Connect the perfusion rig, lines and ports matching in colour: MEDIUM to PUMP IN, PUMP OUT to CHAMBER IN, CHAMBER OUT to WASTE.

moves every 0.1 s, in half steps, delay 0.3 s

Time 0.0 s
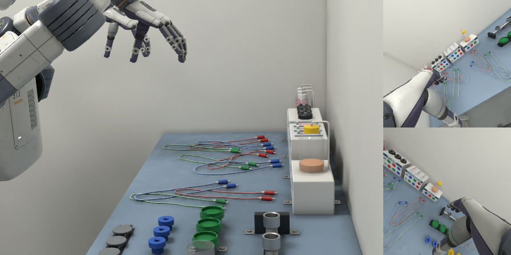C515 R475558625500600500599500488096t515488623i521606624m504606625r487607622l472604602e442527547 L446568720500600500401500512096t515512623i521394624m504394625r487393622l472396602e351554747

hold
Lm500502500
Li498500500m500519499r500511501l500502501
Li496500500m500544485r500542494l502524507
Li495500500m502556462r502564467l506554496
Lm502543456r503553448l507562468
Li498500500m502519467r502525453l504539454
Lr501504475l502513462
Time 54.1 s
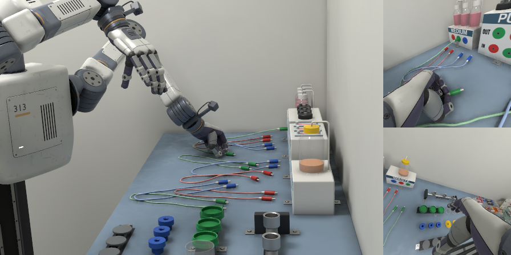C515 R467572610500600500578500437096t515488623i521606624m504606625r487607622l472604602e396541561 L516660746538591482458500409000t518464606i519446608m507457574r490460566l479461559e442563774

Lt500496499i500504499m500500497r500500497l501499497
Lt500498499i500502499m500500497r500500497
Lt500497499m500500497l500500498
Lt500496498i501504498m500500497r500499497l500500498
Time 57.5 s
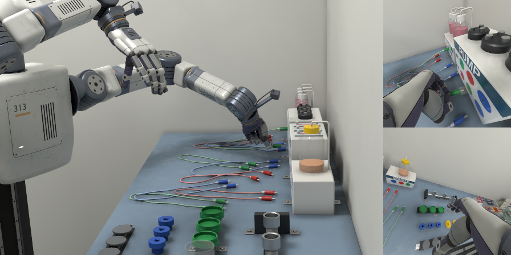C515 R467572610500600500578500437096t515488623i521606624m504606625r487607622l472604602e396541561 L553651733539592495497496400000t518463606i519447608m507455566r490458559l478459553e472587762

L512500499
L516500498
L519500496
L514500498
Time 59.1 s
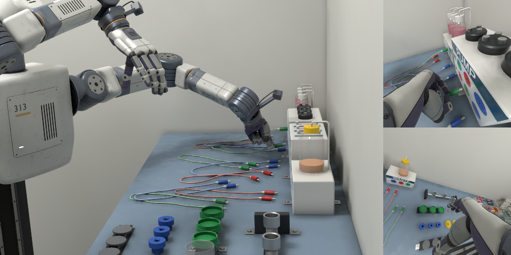C515 R467573610500600500578500437096t515488623i521606624m504606625r487607622l472604602e396541561 L554651733540592495497496400000t516462606i519448608m507455563r490457556l478458551e473588761

Lm500501502r500501502
hold
hold
hold
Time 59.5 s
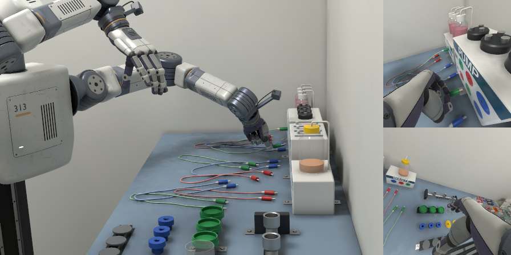C515 R467573610500600500578500437096t515488623i521606624m504606625r487607622l472604602e396541561 L553651733540592495498496400000t517463607i519448608m506455565r490458558l479459553e472588762

hold
L502502500501498510500
L502504498502494520500
L502504496502494516500
hold
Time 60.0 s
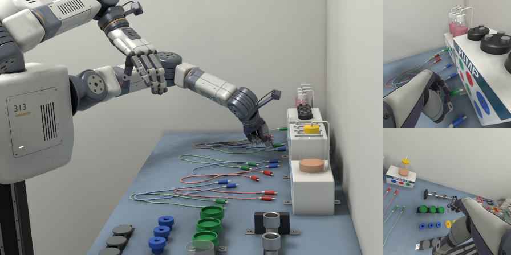C515 R467572610500600500578500437096t515488623i521606624m504606625r487607622l472604602e396541561 L553651733540592495498496400000t517463607i520448608m507456566r490458559l479459553e472588762

hold
hold
hold
hold
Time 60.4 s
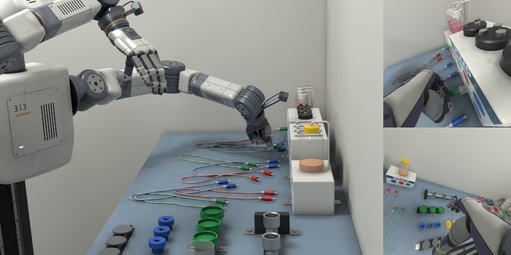C515 R467573610500600500578500437096t515488623i521606624m504606625r487607622l472604602e396541561 L553652733530595498501497400000t517463607i520448608m507456566r490458559l479459553e475594759

hold
L492504503499504490500
L483506506496508479500
L483504504498506484500t501496498i500504498m500500501l500500501
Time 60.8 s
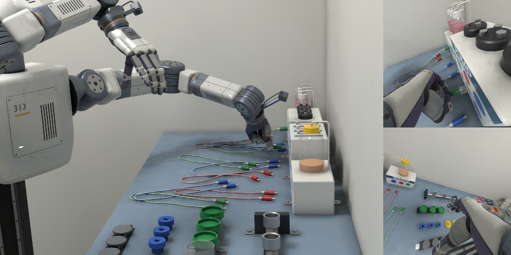C515 R467572610500600500578500437096t515488623i521606624m504606625r487607622l472604602e396541561 L553652733531595498501497400000t517463607i520448608m507456566r490458559l479459553e475594759

Lt501495497
L500502500t501496498
L502502500i501503498
hold
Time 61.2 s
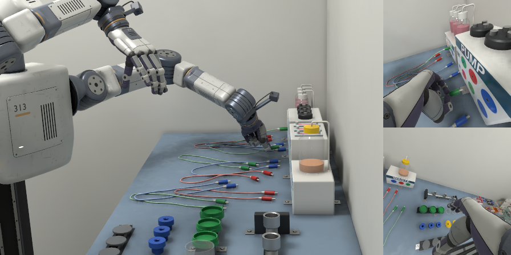C515 R466572610500600500578500437096t515488623i521606624m504606625r487607622l472604602e397541561 L551652733540592496497496400000t517463607i519448608m507456566r490458559l479459553e472586762

L500498500
L510498497
L521502495
L521504495
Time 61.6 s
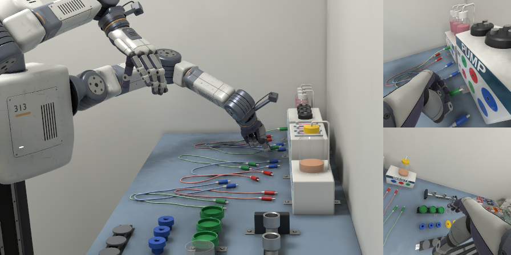C515 R467573610500600500578500437096t515488623i521606624m504606625r487607622l472604602e396541561 L551653733540592495497496400000t517463607i519448608m507456567r490458559l478459554e472586762

L514502498
L508498499
L508498499
L514500498
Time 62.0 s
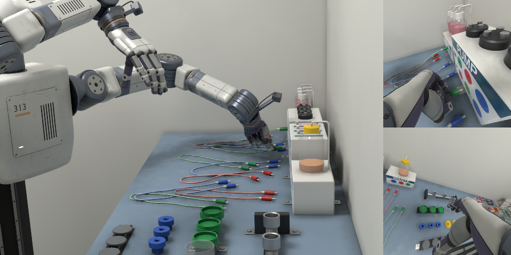C515 R467573610500600500578500437096t515488623i521606624m504606625r487607622l472604602e396541561 L554653732540592495497496400000t517463607i520448608m507456567r490458559l478459554e473590761

L519502496
L512502497
Li500504498
Lt502496498i501505497m500500499
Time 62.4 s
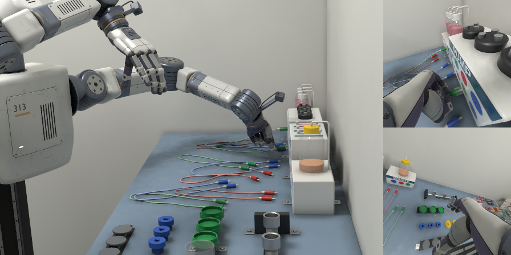C515 R467572610500600500578500437096t515488623i521606624m504606625r487607622l472604602e396541561 L557653732540592495497496400000t517463607i520448608m507456567r490458559l478459554e474592760

Lt502495498i501506497m500499498r500499499l500500499
Lt502494497i501507496r499499498l500499498
L508496499m500499498
L510496497t502493496i502508495m500500498r500499498l500499498
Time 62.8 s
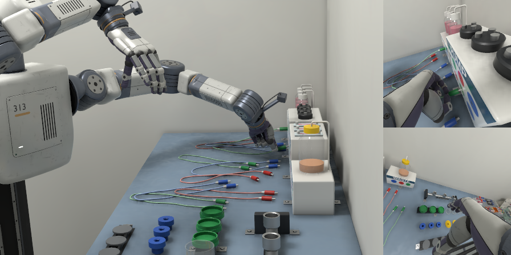C515 R466572610500600500578500437096t515488623i521606624m504606625r487607622l472604602e396541561 L557653732539592495497496400000t516462607i519447608m507456567r490458559l478459554e475594760

L510496497m500500498
L512496497
hold
hold
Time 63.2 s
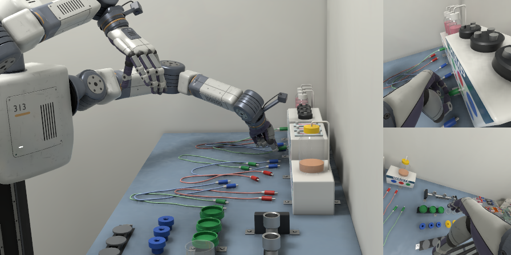C515 R466572610500600500578500437096t515488623i521606624m504606625r487607622l472604602e396541561 L558653732539592496497496400000t516462607i519447609m507455564r490457557l478458552e475594759

hold
hold
hold
hold
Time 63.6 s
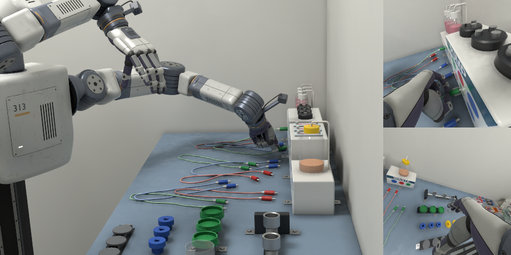C515 R466572610500600500578500438096t515488623i521606624m504606625r487607622l472604602e397541561 L558654733539592496498496400000t517461607i522447608m507455563r490457556l478458551e475595759

hold
hold
hold
hold
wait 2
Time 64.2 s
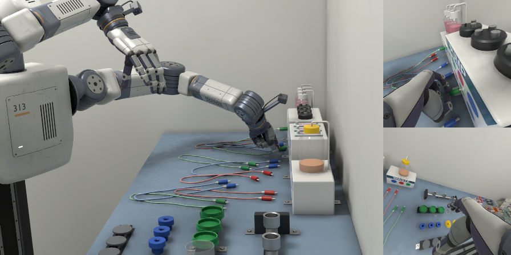C515 R466572610500600500578500437096t515488623i521606624m504606625r487607622l472604602e396541561 L558654732539592496498496400000t517461607i522447609m507455563r490457556l478458551e475595759

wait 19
L515480490
L518470488
L524472487
L526482489
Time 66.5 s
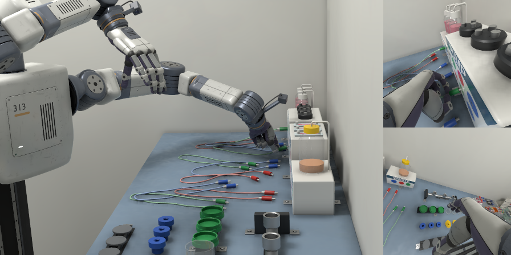C515 R466572610500600500578500437096t515488623i521606624m504606625r487607622l472604602e396541561 L557654732539592496498497400000t517461607i522447609m507455563r490457556l478458551e475595759

hold
hold
L515498496498502498500
L508498497
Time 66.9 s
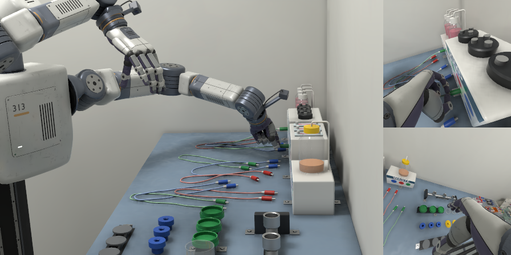C515 R466572610500600500578500437096t515488623i521606624m504606625r487607622l472604602e396541561 L558651732539592496498497400000t517461606i522446609m507455563r490457556l478458551e476596758

L504500499
L500500500
L500500500
hold
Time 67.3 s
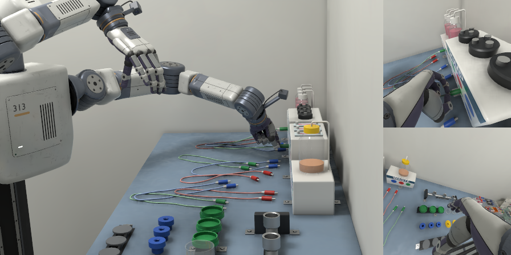C515 R466572610500600500578500437096t515488623i521606624m504606625r487607622l472604602e396541561 L558651732539592495498496400000t517461606i522446609m507455563r490457556l478458551e475595759

hold
hold
L502500498i498508495
Lt501497497i498505496m500500502r500501501l500501501
L500500500t501502499i498498498m500501507r500502506l501501502
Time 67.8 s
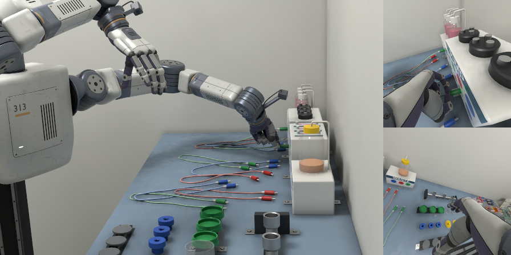C515 R467572610500600500578500437096t515488623i521606624m504606625r487607622l472604602e396541561 L558651732540592495497496400000t518462606i522447609m507455563r490457556l478458551e475594759

Lt501506500i499491500r500502508l501502507
Li498490501m499500506r500502507
Lt500505501m499500506r500501505l500501505
Lt500502500i499498500r500500502l500501502
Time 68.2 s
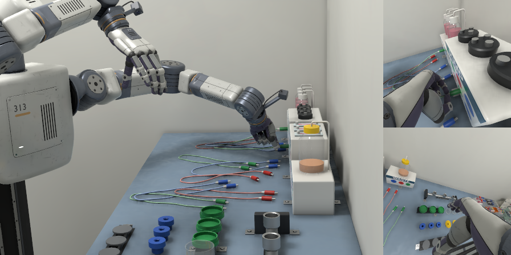C515 R467573610500600500578500437096t515488623i521606624m504606625r487607622l472604602e396541561 L558651732540592495497496400000t517463606i519446607m507456567r490458560l478459553e475594759

Lm500500502r500500501l500500501
L498498500m500500501l500500501
L492482501
L483464506
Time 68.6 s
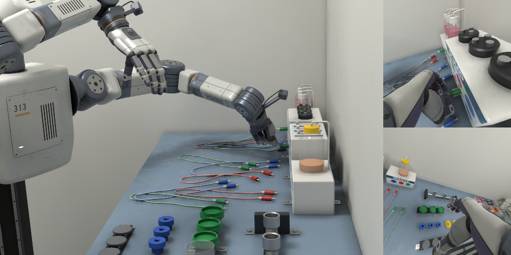C515 R467573610500600500578500437096t515488623i521606624m504606625r487607622l472604602e396541561 L558651732540592495497496400006t518468606i518437608m506457574r490460566l478461559e475594759

L471460521500496498500
L463472540502494498500
L476494564504490497500
L497516576506488497500
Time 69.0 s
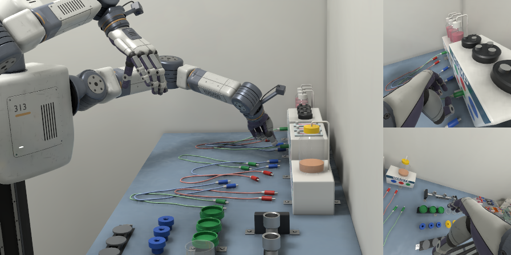C515 R467573610500600500578500437096t515488623i521606624m504606625r487607622l472604602e396541561 L556646733540592495497496400006t518468606i518438608m506457574r490460566l478461559e473590761

L506534563504492499500
L505538539
L502526518500498500500
hold
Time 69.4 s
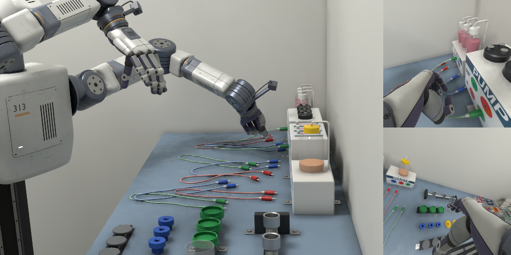C515 R466572610500600500578500437096t515488623i521606624m504606625r487607622l472604602e396541561 L552646746542591501504499400006t518468606i518438608m506457574r490460566l478461559e468578764

hold
hold
L514514498500496500500
L526526499500494500500
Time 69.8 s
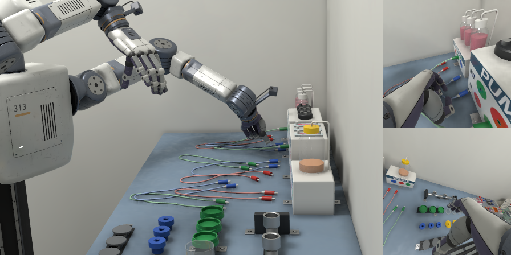C515 R467572610500600500578500437096t515488623i521606624m504606625r487607622l472604602e396541561 L553651750542591502506499400006t518468606i518438608m506457574r490460566l478461559e468577764

L526534499500494500500
L522532501502494498500
L512528499
L506522499500498500500
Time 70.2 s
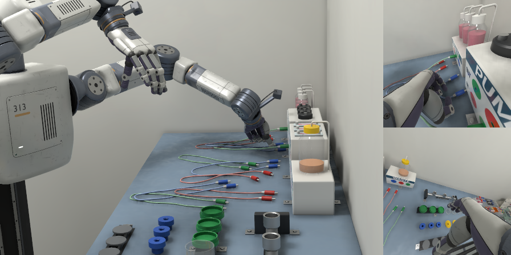C515 R467572610500600500578500437096t515488623i521606624m504606625r487607622l472604602e396541561 L556654750542591503508499400006t518468606i518438608m506457574r490460566l478461559e471583763

L502512500
hold
L500502500t500495500i501505500
hold
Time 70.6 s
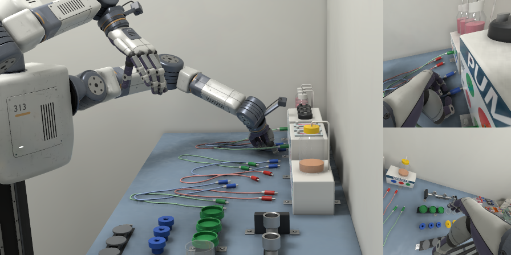C515 R467572610500600500578500437096t515488623i521606624m504606625r487607622l472604602e396541561 L558660750542591504511500401006t518468606i518438608m506457574r490460566l478461559e473590761

hold
Li500505500
Li500505500
hold
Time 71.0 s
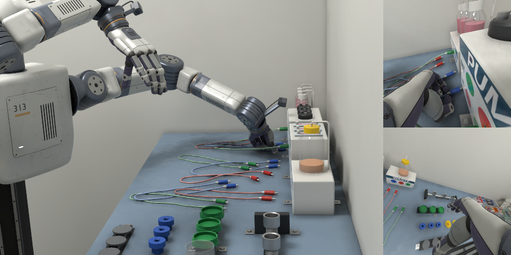C515 R467572610500600500578500437096t515488623i521606624m504606625r487607622l472604602e396541561 L558660750542591504511500401000t518464606i519442608m506457574r490460566l478461559e473590761

Lt500504500i501505500
Lt500500499i500502499
Lt500496498i501504498m500500498r500500498l501500498
Lt501493497i501504497m500500497r500500497
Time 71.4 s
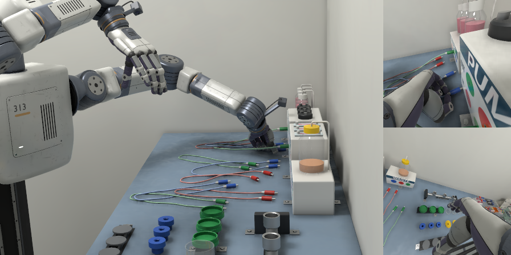C515 R467572610500600500578500437096t515488623i521606624m504606625r487607622l472604602e396541561 L558660750542591504511500401000t518463606i519446608m506457574r490460566l478461559e473590761

Lt500495498i500503498m500500497l501500497
Lt500498499i500502499m500500497r500500497
Lm500500497r500500497l500500498
Lm500500497l500500498
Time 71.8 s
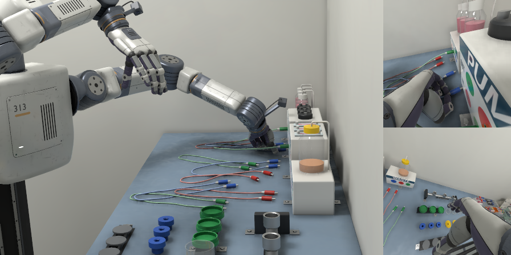C515 R467572610500600500578500437096t515488623i521606624m504606625r487607622l472604602e396541561 L558660750542591504511500401000t518463605i520448607m506457572r490460564l479461558e473590761

Lm500500497r499499498l500499498
L498500500
L490490501
L476480501r500499499
L458482501
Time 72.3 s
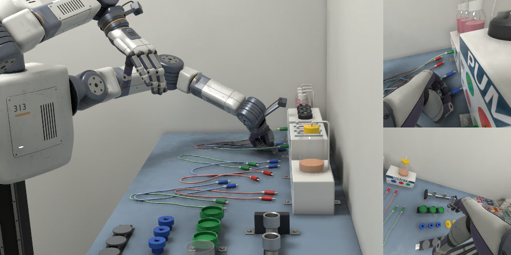C515 R467572610500600500578500437096t515488623i521606624m504606625r487607622l472604602e396541561 L558660750542591504511500401000t518464606i519447607m506456568r490460561l479460555e473590761

L445484501
L454462500
L470434498t500497499
L484418484502504500500t500496499i500503498m500499499l500500499
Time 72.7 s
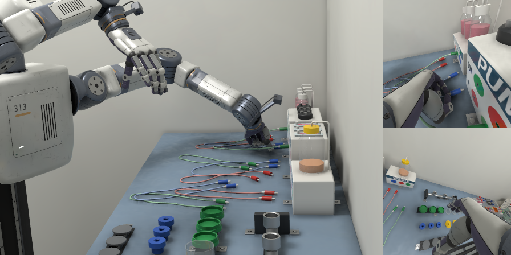C515 R467573610500600500578500437096t515488623i521606624m504606625r487607622l472604602e396541561 L553657750542590505511500401000t518464606i519447607m506456567r490459560l479460554e471584762

L492420463502508502500t500497499i500502499
L496450433503510504500
L499480409505512505500t500496499i500503499r500500499
L501504397506512503500i501504498
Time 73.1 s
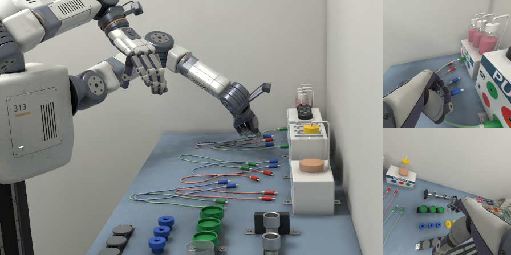C515 R467572610500600500578500437096t515488623i521606624m504606625r487607622l472604602e396541561 L546645748543590505510501400000t518463606i519447607m506456567r490458559l479460554e466571764

L502516403506512503500
L506544434
L512566467502504500500
L524558487r500500501
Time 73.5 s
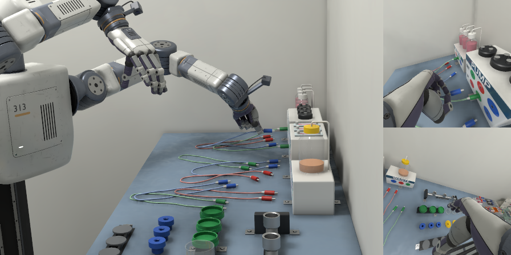C515 R467572610500600500578500437096t515488623i521606624m504606625r487607622l472604602e396541561 L546638731541591504502504400000t517463606i519447608m506455566r490458559l478460553e471582762

L531534494
L523514497t500497499
L506504497500502500500m500500501
Ll500500501
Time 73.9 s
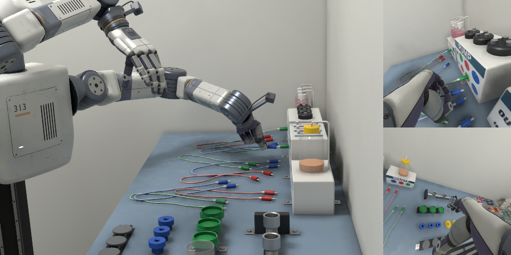C515 R467572610500600500578500437096t515488623i521606624m504606625r487607622l472604602e396541561 L548649722540592504498506400000t518463606i519447608m506456566r490458559l478460553e476600757

Li500503498
hold
hold
hold
